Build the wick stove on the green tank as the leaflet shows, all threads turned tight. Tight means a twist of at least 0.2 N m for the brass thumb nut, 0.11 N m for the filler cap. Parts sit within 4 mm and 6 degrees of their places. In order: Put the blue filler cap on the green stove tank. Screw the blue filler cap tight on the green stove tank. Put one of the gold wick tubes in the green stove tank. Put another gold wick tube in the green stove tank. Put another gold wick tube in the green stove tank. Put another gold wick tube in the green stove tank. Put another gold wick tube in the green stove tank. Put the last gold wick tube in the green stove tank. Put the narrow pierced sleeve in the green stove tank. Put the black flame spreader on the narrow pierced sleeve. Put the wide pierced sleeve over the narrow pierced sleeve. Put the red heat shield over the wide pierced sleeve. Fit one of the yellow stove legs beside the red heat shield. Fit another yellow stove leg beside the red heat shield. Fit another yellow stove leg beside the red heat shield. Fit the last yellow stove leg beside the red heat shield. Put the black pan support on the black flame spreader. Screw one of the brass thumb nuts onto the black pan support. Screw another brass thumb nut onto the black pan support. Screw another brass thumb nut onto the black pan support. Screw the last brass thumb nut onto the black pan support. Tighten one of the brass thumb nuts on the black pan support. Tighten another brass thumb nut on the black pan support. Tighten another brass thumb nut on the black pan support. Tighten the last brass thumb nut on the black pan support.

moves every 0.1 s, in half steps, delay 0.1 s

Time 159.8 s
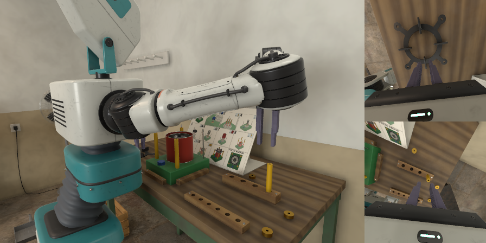C511 R567557414499600500582501442031e542505345 L439591526500600500575500566024e365515537

R506600498
R502598500
R500584500e502516500
R498560502e502510502
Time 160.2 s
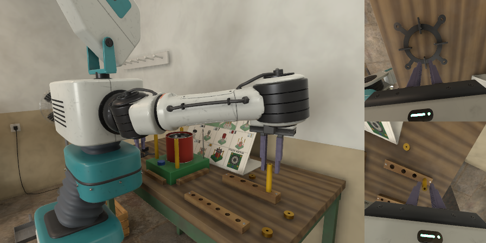C511 R569579413500600500582500442031e543512343 L439591526500600500575500566024e365515537

R498532502
R500512500
R500502500
R500500500
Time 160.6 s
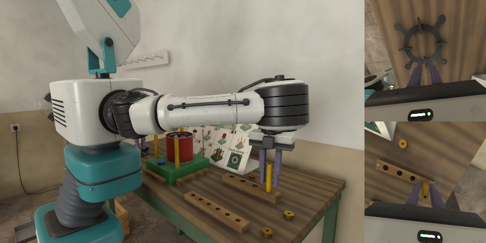C511 R569588414500600500582500442031e543514343 L439591526500600500575500566024e365515537

hold
R500500500500500500469
hold
hold
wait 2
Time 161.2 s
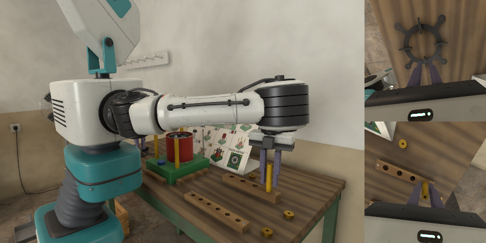C511 R569588414500600500582500442016e543514343 L439591526500600500575500566024e365515537

hold
R500486500
R500464500
R498438504
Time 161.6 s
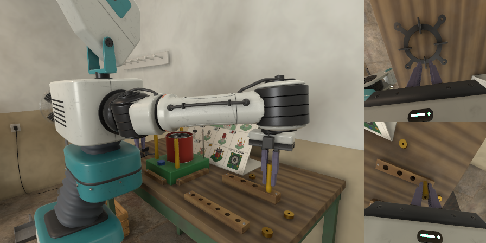C511 R569587413500600500582500442016e543514343 L439591526500600500575500566024e365515537

R494416510
R481408525
R464416546
R449432562e509460555
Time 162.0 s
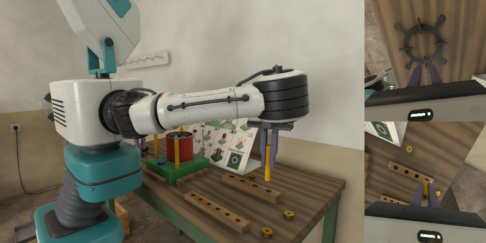C511 R567570416500600501582500442016e543509345 L439591526500600500575500566024e365515537

R443446573e509462564
R438454579e507464570
R438456579e503464574
R438456579e498466576
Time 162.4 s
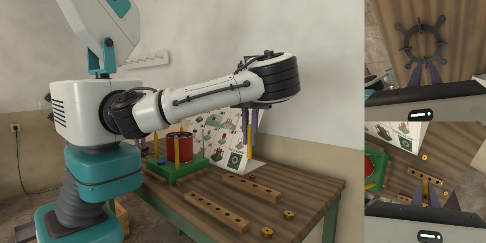C511 R555557432500600500582499442016e545501358 L439591526500600500575500566024e365515537

R438456579e492466578
R438456579
R438456579
R438456579
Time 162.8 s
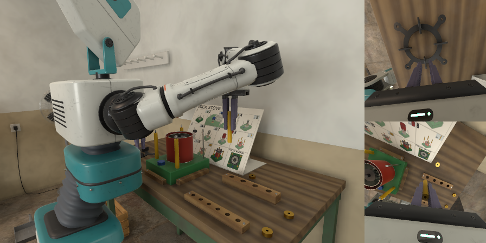C511 R541547450500600500582500442016e544493376 L439591526500600500575500566024e365515537

R438456579
R438458579
R440460575
R453472562
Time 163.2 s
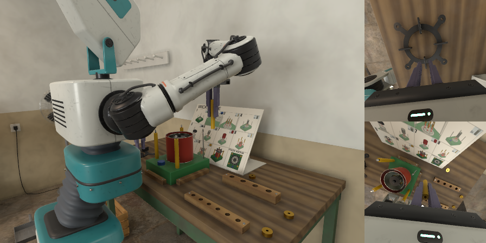C511 R528538467500600500582500442016e537487395 L439591526500600500575500566024e365515537

R470494539
R487508517
R496508506
hold
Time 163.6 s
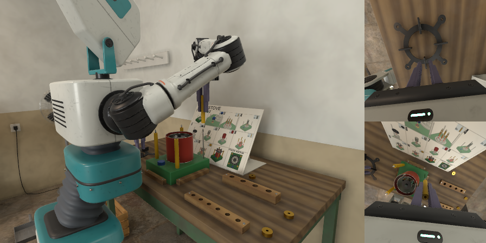C511 R520535477500600500582500442016e532485405 L439591526500600500575500566024e365515537

hold
hold
R500510500
R500520500
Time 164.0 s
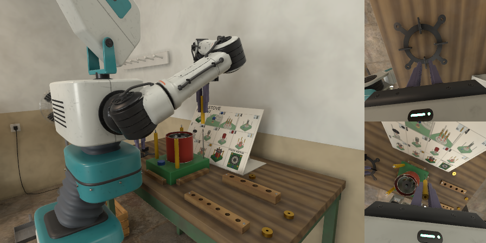C511 R520536477500600500582500442016e532485405 L439591526500600500575500566024e365515537

R500528500
R500530500
R500526500
R500520500e504502498
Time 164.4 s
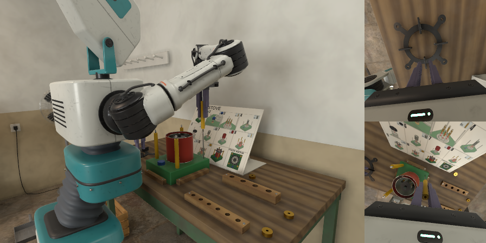C511 R520542477500600500582500442016e533488404 L439591526500600500575500566024e365515537

R500518500e502500498
R500516500
R500510500
hold
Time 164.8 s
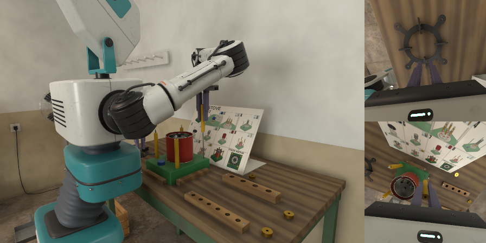C511 R520545477500600500582500442016e534488404 L439591526500600500575500566024e365515537

hold
R504506500
R506502502
hold
hold
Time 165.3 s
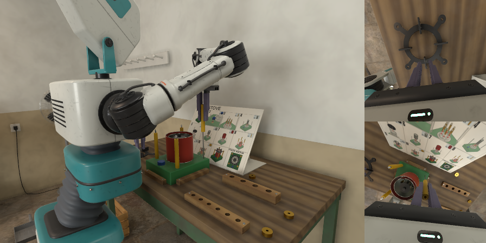C511 R520545477499600500582500442016e534488404 L439591526500600500575500566024e365515537

R498502500
R494502496
R494502496500498500500
hold
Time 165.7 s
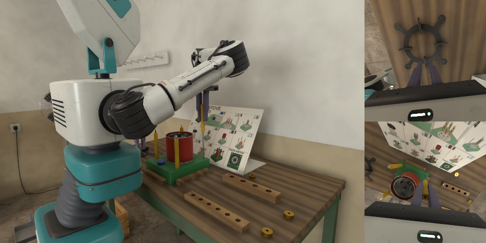C511 R520545477501600500582500442016e534488404 L439591526500600500575500566024e365515537

R500502500
R502504502
R502504502
hold
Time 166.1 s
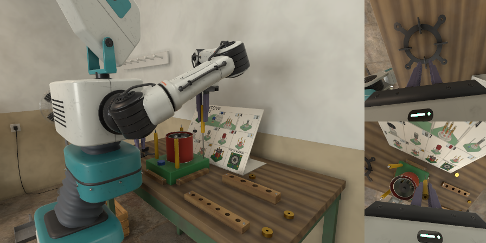C511 R520546477500600500582500443016e534489404 L439591526500600500575500566024e365515537

hold
R500520500 L500518500
R500544500 L500538502
R500564500 L500542502
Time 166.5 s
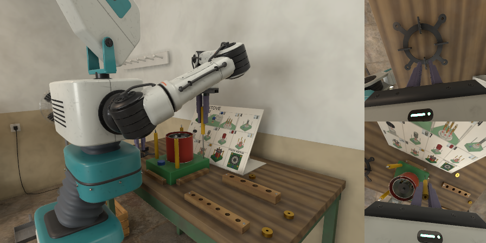C511 R520549477500600500582500443016e535489404 L439594526500600500575500566024e365515537

R500576500 L500534500
R500582500 L500520498
R500580500
R500566500
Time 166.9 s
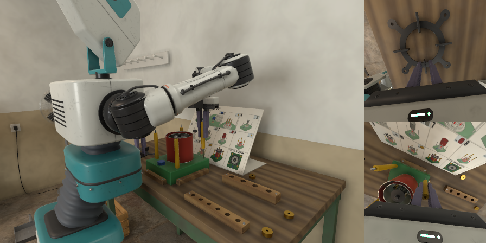C511 R520566477500600500582500443016e538497404 L439600526500600500575500566024e366517537

R500550500
R500532500
R500518500
hold
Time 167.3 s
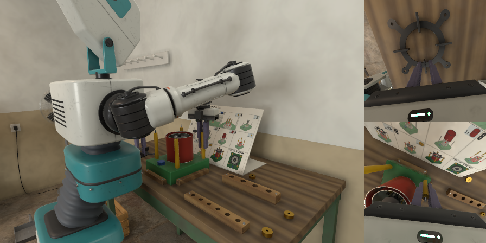C511 R520576477500600500582500443016e539502405 L439600526500600500575500566024e366517537

hold
hold
R500502500500500500527 L500502500500498500476
hold
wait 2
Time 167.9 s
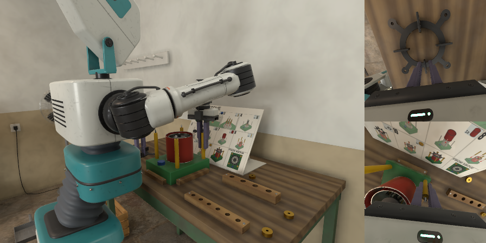C511 R520576477500600500582500443016e539502405 L439600526500600500575500566024e366517537

hold
hold
R500488500 L500488500
R500468500 L502468500
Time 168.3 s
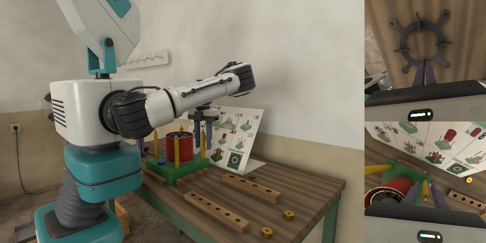C511 R520576477500600500582500443043e539502405 L439600526500600500575500566006e366517537

R500440498 L514446493
R500416500 L531428479
R506406496500502500500 L545420472502502502500e551460514
R516408491500506500500 L554420468e563450513
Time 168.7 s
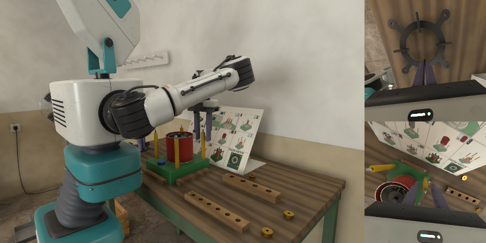C511 R520564477500600500582500443043e538497404 L442590524501600499575500566006e369514538

R533434484500510500500 L556420467
R551472472498516500500 L554420464
R568510465498522500500e518502461 L556420465500502500500
R576540461500524500500 L556420465
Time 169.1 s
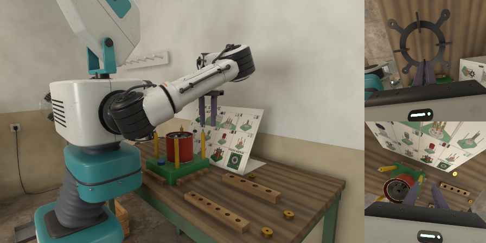C511 R527550473500600500577500437043e538492399 L454572517500600500575500566006e383504540

R578556460500524500500 L556422465
R578564460500524500500 L556424463
R576564460500524500500 L560430457e571450477
R576562461500524500500 L564442449e575452471
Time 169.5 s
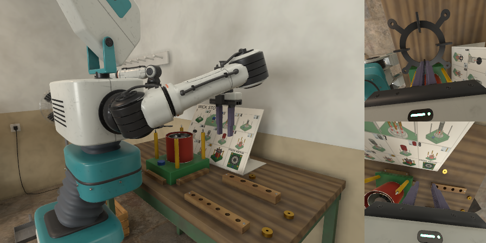C511 R544561465500600500564500423043e543497390 L466555508500600499576501565006e397494538

R576564461500524498500 L567458439502502500500e580462470
R574566461500524498500 L567474431e584470466
R564572467500520500500 L566488425e582476460
R547580476500514500500 L566496423e580482456
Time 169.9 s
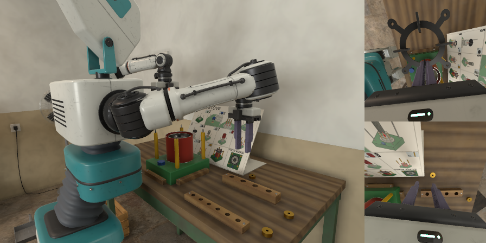C511 R560575456500600500549500413043e546504382 L481546495499600500576501565006e415486530

R527576487500508498500 L565498427e578486454
R512558495500504498500 L561498431e572488451
R502534498 L547504444e556496459
R500512500 L528516467e533504478
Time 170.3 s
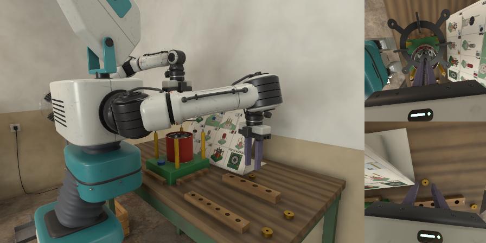C511 R567591452500600500542500409043e548512381 L495545478499600500576501565006e433482520

L513516487e514506493
L502508496e504502498
Le500498498
hold
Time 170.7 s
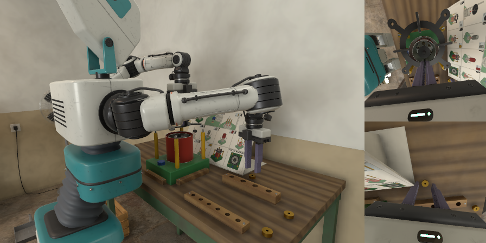C511 R567592452500600500542500409043e548512381 L499548473500600499576500565006e437483517

hold
L510500490502502502500
L519500479
L521502475
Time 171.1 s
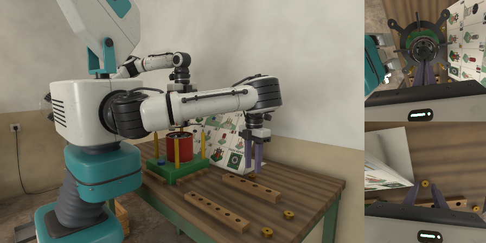C511 R567592452500600500542500409043e548512381 L500549473500600500577500564006e438483516

L517502479502500500500
L509508488
L502514496
L500514500
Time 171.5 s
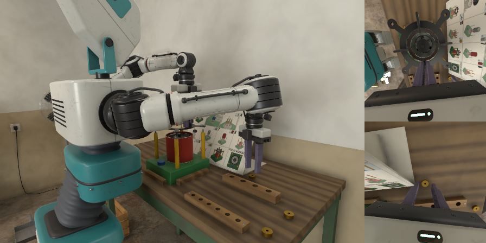C511 R568592452500600500542500409043e548512381 L503550468500600500577500564006e443484512

L500512502
L498510502
L498508500
L500504500
